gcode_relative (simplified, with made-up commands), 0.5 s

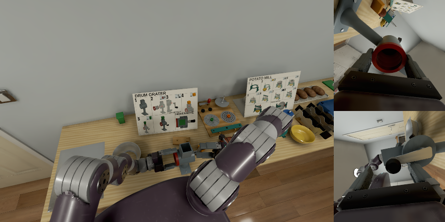R 243 -305 231, 38 93 1, 0 1 -100, 94. L 288 -195 148, -15 -99 0, 50 -8 86, 82. Base. Camera 12 -31 934, 58 -24 -78, -38 -92 0

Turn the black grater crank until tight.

T1 G91 G1 X48.7 Y-8.0 Z-10.2
T2 G91 G1 X0.0 Y0.0 Z0.0 A0.0 B0.0 C0.0 S76.0
